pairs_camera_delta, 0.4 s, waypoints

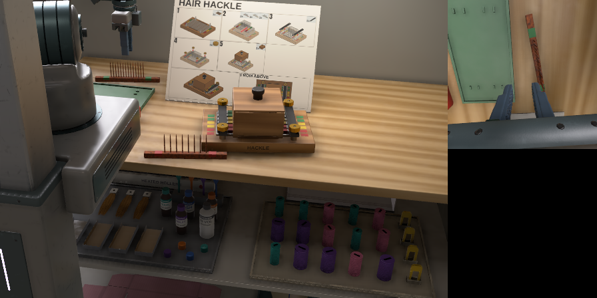R -287 -296 1721, -2 87 49, 13 -48 87, 28. Base. Camera 716, 2 -87 -49

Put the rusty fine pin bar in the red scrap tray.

position x=-28 y=-15 z=+33 rotation rx=+0.3 ry=-6.5 rz=-3.5 | base forward=+0 left=+0 turn_left=+0.0
